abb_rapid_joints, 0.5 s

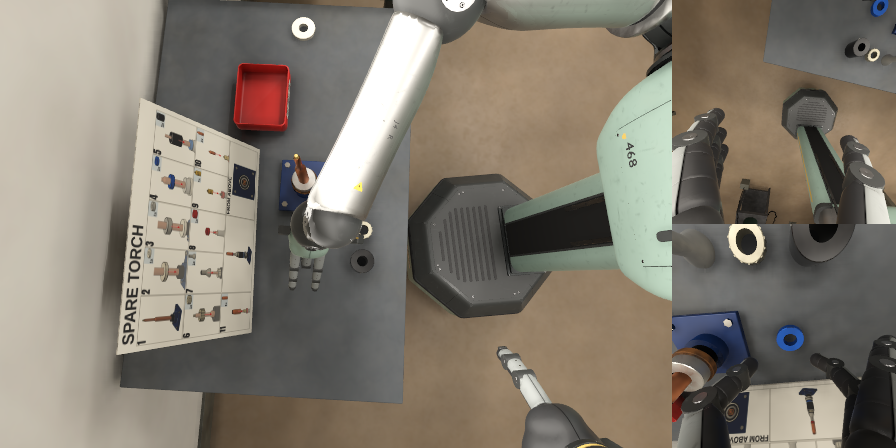R joints 102 2 -122 75 -62 11 83, 612 -9 81, 14 -3 -99, 14 99 -1, 60, tips 0 -39 145, 23 99 132, 0 38 147, -23 99 132. L joints 161 57 -125 138 -83 43 -107, 339 277 345, 0 0 -100, 0 -100 0, 126, tips 0 76 145, 23 -74 147, 0 -74 147, -23 -74 147. Torso joints 689. Base. Camera 556 78 880, -1 -14 -99, -100 9 0
T_ROB_R: MoveAbsJ [101.8,1.6,-121.5,74.6,-61.8,11.1,82.8], vmax, fine, tool0;
T_ROB_R: g_MoveTo 59.5;
T_ROB_R: Set_thumb [0.0,-39.3,144.7];
T_ROB_R: Set_index [23.0,99.4,132.0];
T_ROB_R: Set_middle [0.0,37.9,146.6];
T_ROB_R: Set_ring [-23.0,99.5,132.0];
T_ROB_L: MoveAbsJ [160.7,56.6,-125.0,138.5,-83.2,43.3,-107.2], vmax, fine, tool0;
T_ROB_L: g_MoveTo 126.1;
T_ROB_L: Set_thumb [0.0,75.7,144.9];
T_ROB_L: Set_index [23.0,-74.1,146.5];
T_ROB_L: Set_middle [0.0,-74.1,146.5];
T_ROB_L: Set_ring [-23.0,-74.1,146.5];
Set_torso [688.7];
Set_base [0.0,0.0,0.0];

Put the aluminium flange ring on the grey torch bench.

T_ROB_R: MoveAbsJ [107.3,16.1,-124.1,108.5,-61.6,-21.0,97.8], vmax, fine, tool0;
T_ROB_R: g_MoveTo 59.8;
T_ROB_R: Set_thumb [0.0,-40.0,144.7];
T_ROB_R: Set_index [23.0,103.5,128.0];
T_ROB_R: Set_middle [0.0,37.7,146.0];
T_ROB_R: Set_ring [-23.0,103.6,127.9];
T_ROB_L: MoveAbsJ [160.7,56.6,-125.1,138.4,-83.2,43.2,-107.4], vmax, fine, tool0;
Set_base [0.1,0.1,0.0];
